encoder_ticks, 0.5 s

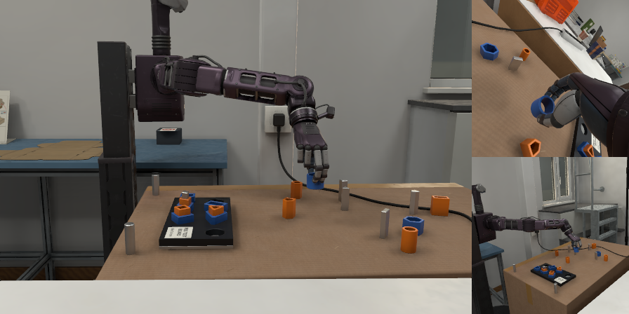R joints 102 86 -110 68 57 -74 82, 367 -677 112, 0 0 -100, -3 -100 0, 32, tips 12 14 105, 20 59 105, 6 58 105, -9 36 48, -18 35 43. Torso joints 681. Base. Camera 34 -1525 321, 18 97 -19, 98 -18 1
3206,3027,792,2826,2694,1208,2978,32,12,14,105,20,59,105,6,58,105,-9,36,48,-18,35,43,681,0,0,2048

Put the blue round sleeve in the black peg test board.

3207,3027,792,2827,2692,1207,2979,17,13,23,103,19,55,105,5,54,104,-9,36,48,-18,35,44,681,-14,4,1898
